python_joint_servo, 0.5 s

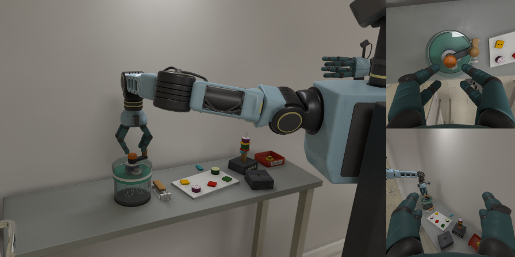R joints 35 42 -11 136 87 -54 86, 420 -48 477, 40 91 -7, 92 -40 2, 112, tips 19 -66 131, 19 66 131, -19 66 131, -19 -66 131. L joints 19 100 -29 80 -78 82 -90, 367 613 200, 0 0 -100, 25 -97 0, 37, tips 19 27 131, 19 -26 131, -19 -26 131, -19 27 131. Torso joints 779. Base. Camera -729 581 648, 94 -14 -33, -13 -99 5
right.servo_j([0.616, 0.738, -0.185, 2.374, 1.523, -0.934, 1.493])
right.gripper.move(0.112)
right.move_thumb(0.019, -0.066, 0.131)
right.move_index(0.019, 0.066, 0.131)
right.move_middle(-0.019, 0.066, 0.131)
right.move_ring(-0.019, -0.066, 0.131)
left.servo_j([0.328, 1.752, -0.509, 1.398, -1.370, 1.433, -1.579])
left.gripper.move(0.037)
left.move_thumb(0.019, 0.027, 0.131)
left.move_index(0.019, -0.026, 0.131)
left.move_middle(-0.019, -0.026, 0.131)
left.move_ring(-0.019, 0.027, 0.131)
torso.move(0.779)
base.move(0.000, 0.000, 0.000)

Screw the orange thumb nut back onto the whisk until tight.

left.servo_j([0.315, 1.737, -0.549, 1.396, -1.371, 1.372, -1.577])
left.move_middle(-0.019, -0.027, 0.131)
